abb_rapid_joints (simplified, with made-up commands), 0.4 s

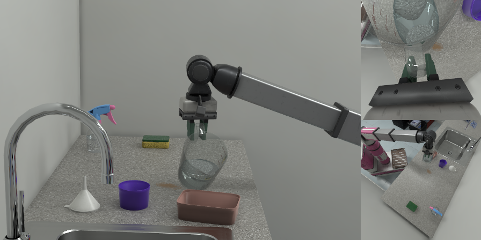R joints 41 109 243 279 -3 -109 -101, 696 -663 174, -3 -4 -100, 86 -51 0, 22. Camera 1854 464 601, -68 -70 -23, -72 69 3
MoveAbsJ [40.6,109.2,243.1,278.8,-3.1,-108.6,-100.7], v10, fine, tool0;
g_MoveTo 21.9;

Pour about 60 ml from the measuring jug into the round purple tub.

MoveAbsJ [40.7,109.3,243.6,279.2,-2.7,-108.7,-100.7], v10, fine, tool0;
g_MoveTo 0.4;
